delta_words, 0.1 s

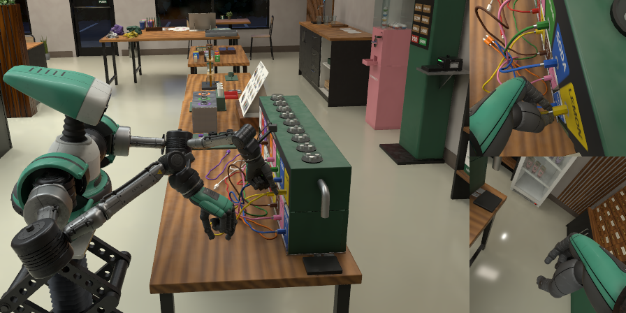R -46 610 1054, 1 100 0, 99 -1 -13, 14, tips 15 27 124, 15 67 125, 7 43 74, -10 40 66, -21 39 59. L 122 669 1433, 55 75 -36, 17 -53 -83, 0, tips 11 -41 124, 16 -58 127, 7 -45 63, -10 -42 56, -22 -41 52. Base. Camera 875, -1 36 93, 100 2 0

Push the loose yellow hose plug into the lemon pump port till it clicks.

R right 3 down 2 tipaway 0t500500500i500500500m500500500r500500500l500500500 L right 12 up 2 near 1 tipright 1 open 1t507475489i507532485m500500500r500500500l501500500 B500500500
